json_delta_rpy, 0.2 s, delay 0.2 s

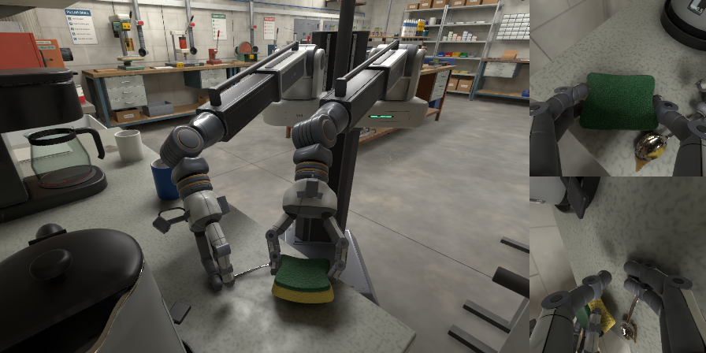R 810 -312 26, 59 40 -70, -59 -38 -72, 14, tips 0 -16 145, 12 15 147, -12 15 146. L 804 -181 46, 72 -7 -69, -13 -99 -2, 72, tips 0 46 146, 12 -41 147, -12 -44 147. Camera 1141 -223 377, -89 -6 -44, -7 100 0

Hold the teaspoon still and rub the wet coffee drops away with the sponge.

{"right": {"grip": 0.18}, "left": {"position": {"x": 0.5, "y": -0.2, "z": -3.0}, "rotation": {"roll": 0.1, "pitch": -0.5, "yaw": 0.0}, "grip": 0.45}}
